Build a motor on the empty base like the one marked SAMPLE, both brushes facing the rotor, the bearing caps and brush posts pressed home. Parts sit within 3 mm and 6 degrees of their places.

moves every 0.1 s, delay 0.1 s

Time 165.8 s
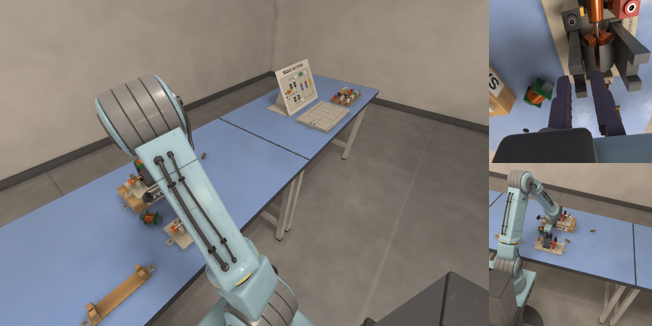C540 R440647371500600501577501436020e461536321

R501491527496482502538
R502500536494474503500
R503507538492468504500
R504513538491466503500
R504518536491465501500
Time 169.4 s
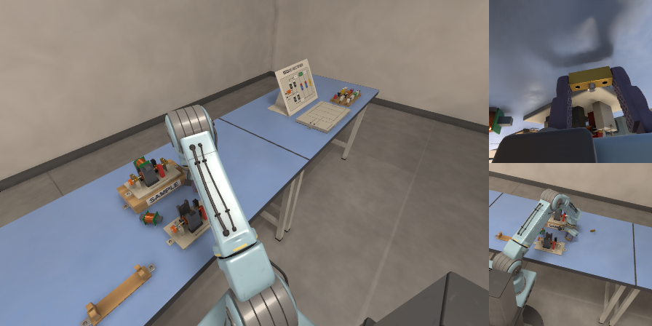C540 R445667404508597475596500529039e466565359

R498455494500512500500
R497453490500514500500
R497453485499515500500
R496454480499516500500
R494457476500517500500
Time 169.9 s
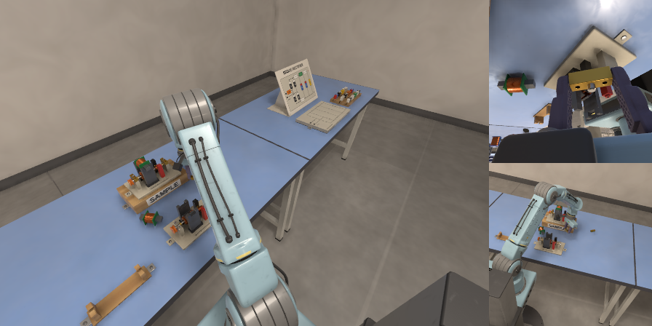C540 R444643399502597474600500506039e469550348

R493464470500517500500
R492471465499517500500
R491482460499517500500
R490494457500517500500
R491509456500517500500
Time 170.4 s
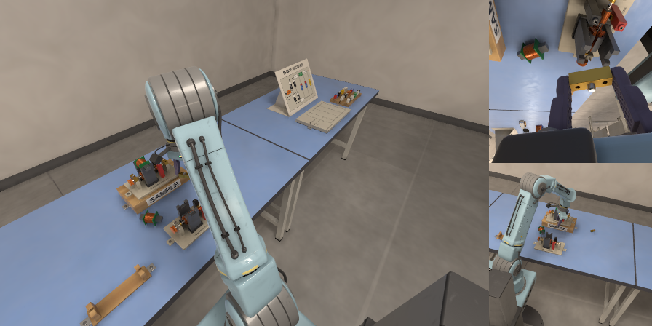C540 R440626384494597475597500477039e473535330

R491522459499517500500
R492533468500516500500
R495540475500515500500
R497541484500512500500
R498536492500509500500
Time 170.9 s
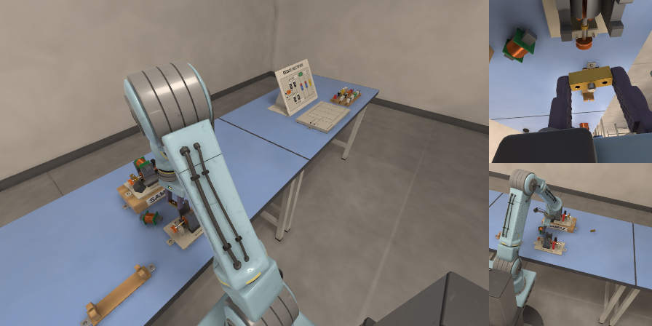C540 R436639361486597478583500445039e471532322

R499530495500507500500
R500523498500505500500
R500513499500503500500
hold
hold
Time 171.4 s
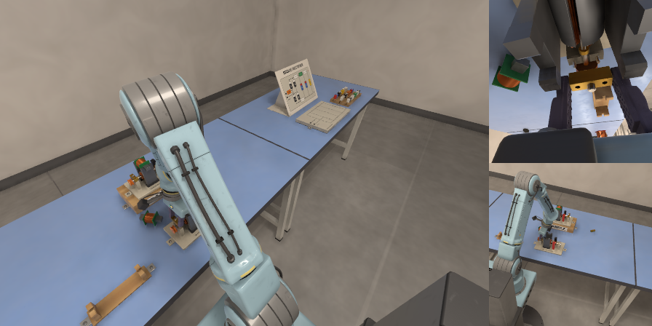C540 R435654359484597480576500435039e465537328

hold
R500503501
R500507501500500501500
R500508501
R501507500
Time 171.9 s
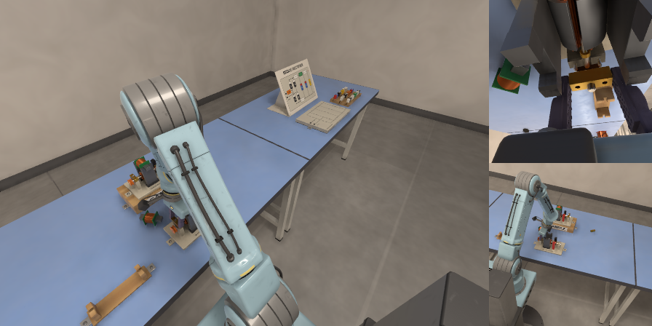C540 R435655359483596480576500435039e465538329

R500508499
R499508500
R499508500
R499510499
R499512499
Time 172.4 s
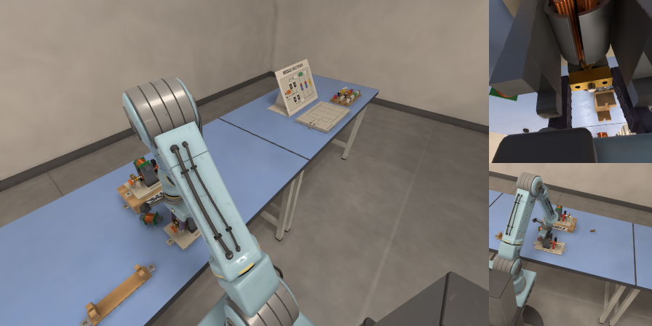C540 R435659359483596480576500435039e463540331

hold
R500508499
R500503499
R500500500
R500497500
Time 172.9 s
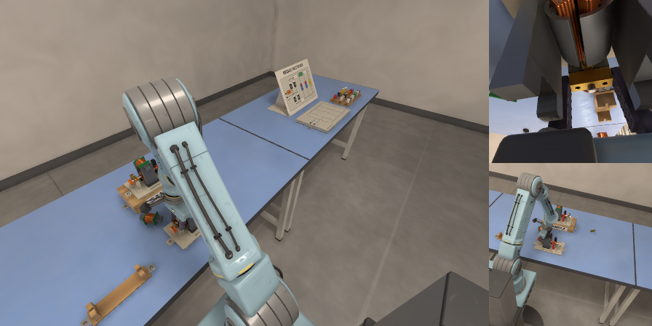C540 R435659359483596480576500435040e464540331

R500496500
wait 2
R500497500500500500510
R499498501500500500509
hold
R500502500
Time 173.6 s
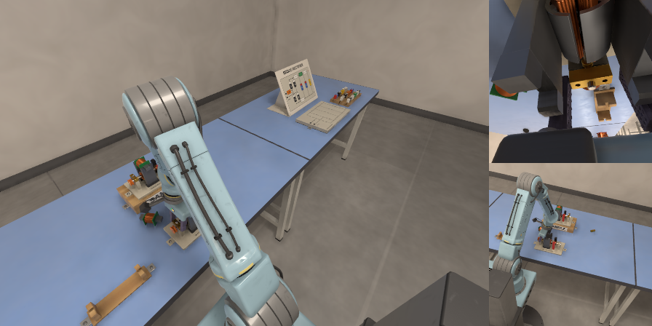C540 R435658359483596480576500435049e464540331

hold
hold
hold
hold
R499489501
R499478501
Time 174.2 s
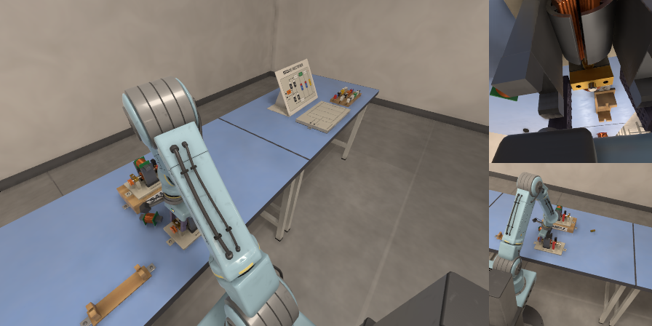C540 R435658359483596480576500435049e464540331

R500470502501496499500
R501465505502491498510
R502456510504486498500
R504451517505483497500
R505451526505480497500
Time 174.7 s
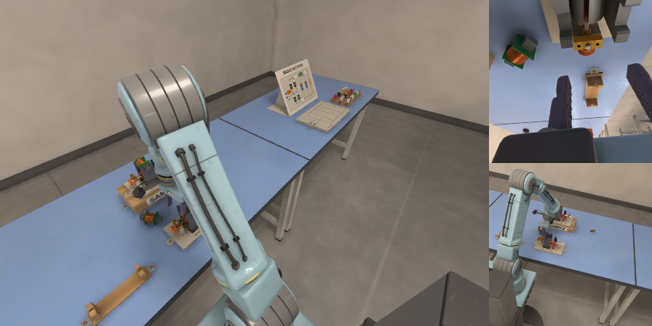C540 R435638363488598482585501448059e469532321

R506454534506477497500
R508461542507476497500
R509467549508474498500
R509474554509473499500
R509481557509472499500
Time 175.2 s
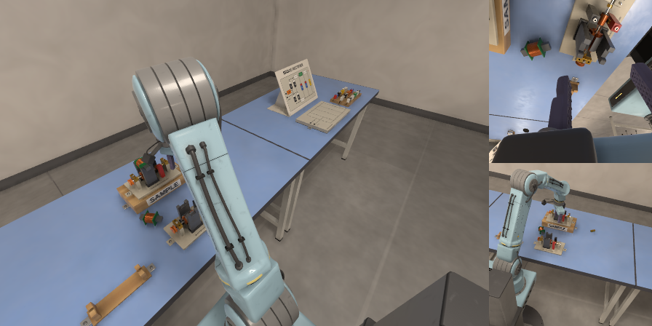C540 R439615384499600493600501490059e474531321

R509488560509471500500
R509495560509472502500
R509501561509471503500
R508508560509470504500
R507515559509471505500
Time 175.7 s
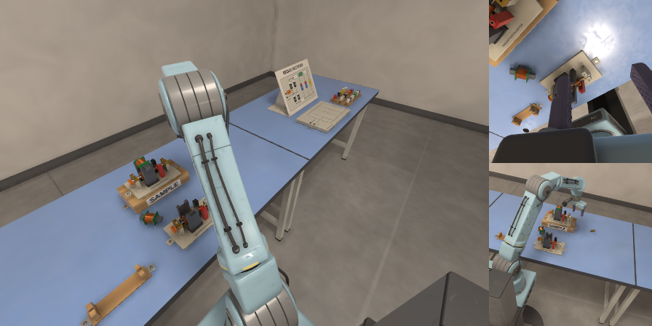C540 R444611417496600508590500544059e476539337

R507521557508471506500
R506528553507472506500
R506534549506473507500
R505540543505475507500
R504545538505476507500
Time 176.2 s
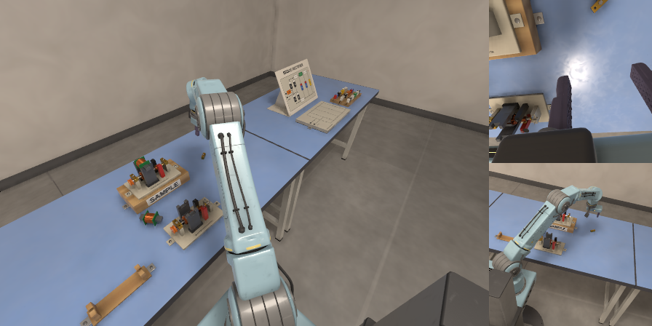C540 R447625446479597514555500584059e483557361

R503551531504477508500
R502554523502479508500
R501550515502482506500
R500544509502486505500
R500536504501490504500
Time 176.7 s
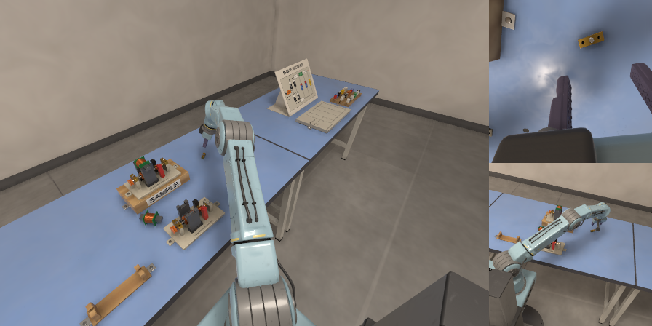C540 R448651459463593507518500598059e491584378

R499527502500493503500
R499515500
R500506500500499501500
hold
hold
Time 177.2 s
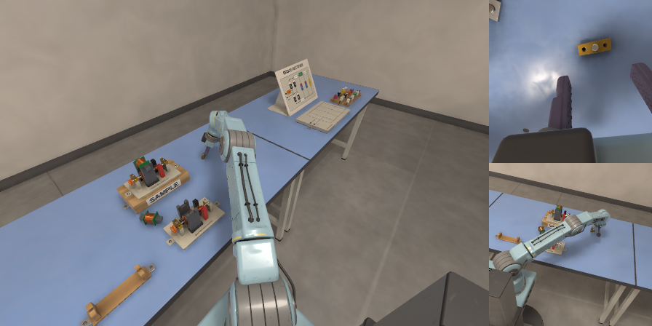C540 R448660459459591504509500600059e492594382

R493505503500500503500
R486510506501501506500
R484515506501501506500
R487514505501500506500
R492517503500500504500
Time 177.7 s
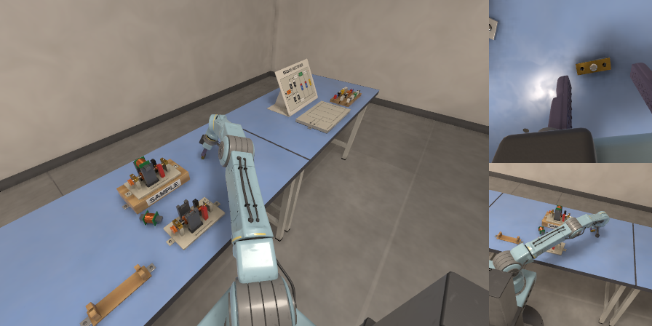C540 R443665461453588505510500600059e491600383

R497519502
R499512502
R500506503
R501502502
hold
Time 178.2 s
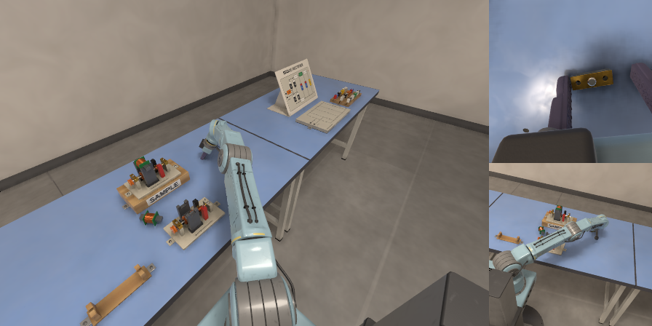C540 R441671463450587505510500599059e490609384

hold
R500500501500500500460
R500500500500500500460
R500500500500500500460
R500499500501500500460
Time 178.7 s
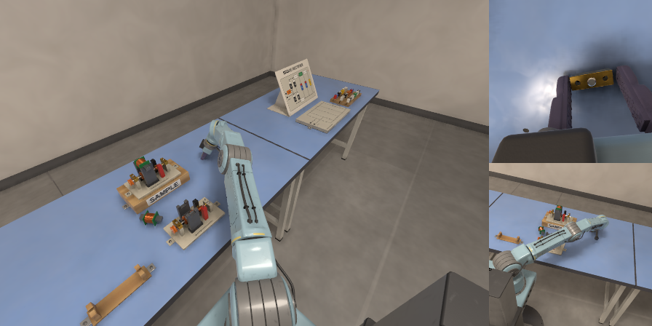C540 R442672463450587505510500599040e490609384

R500500500500500500490
R500500500500500500490
R499501500500500500490
hold
hold
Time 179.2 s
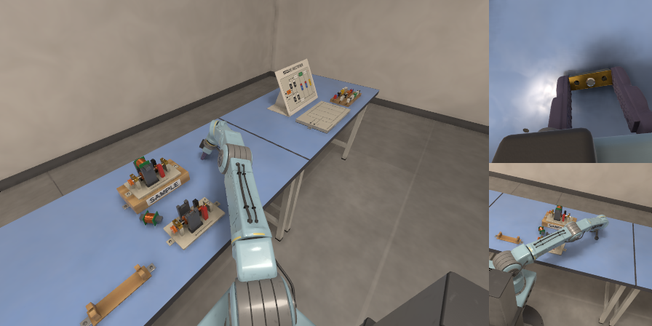C540 R441672463450587505510500599039e490609384

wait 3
R501494500
R501488499
R503484491500497500500
R505483482500494500500
R508483472500492500500
